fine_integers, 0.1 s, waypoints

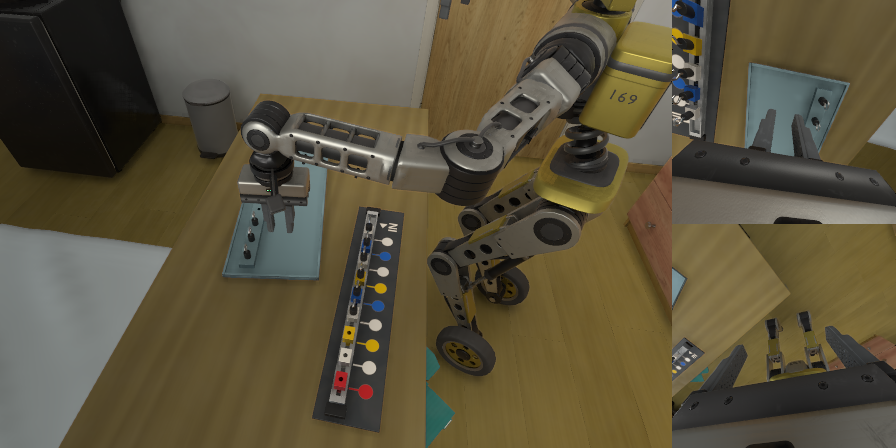R 341 -16 301, 0 0 -100, 0 -100 0, 110. L 344 633 98, 0 0 -100, 85 53 0, 24. Base. Camera -30 984 641, 39 -56 -73, -81 -59 1
34101,-1596,30053,-31409,14,-10,11000,34409,63261,9792,-15279,-27447,45,2397,0,0,0

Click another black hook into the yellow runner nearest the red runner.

34110,-1613,30030,-31407,17,2,11000,37414,62660,9660,-15861,-27117,-22,2397,-1,2,1
